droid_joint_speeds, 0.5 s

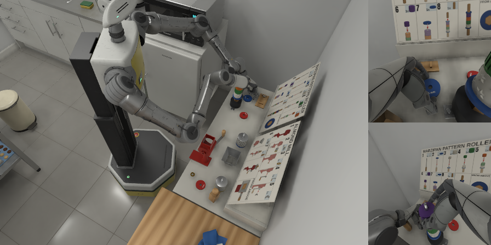R joints 46 16 -53 100 9 -69 106, 686 113 1025, 19 67 -72, 96 -27 0, 28, tips 13 16 134, 17 73 135, 7 48 68, -11 47 60. L joints 66 41 -97 67 104 -9 27, 768 170 812, -9 -50 -86, -98 18 0, 37, tips 13 -14 127, 16 -87 129, 7 -47 80, -11 -43 71. Torso joints 798. Base. Camera 406 -941 2064, -3 58 -81, 100 5 -1

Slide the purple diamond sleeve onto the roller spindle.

[0.00, 0.00, 0.00, -0.01, 0.00, 0.00, 0.00, 0.87, 0.001, 0.009, -0.003, 0.002, -0.006, -0.003, 0.000, 0.000, 0.000, 0.000, 0.000, 0.000, -0.03, -0.02, 0.05, -0.03, 0.00, -0.03, -0.04, 0.64, 0.000, 0.000, 0.000, 0.000, 0.000, 0.000, 0.000, 0.000, 0.000, 0.000, 0.000, 0.000, 0.000, 0.000, 0.000, 0.000]
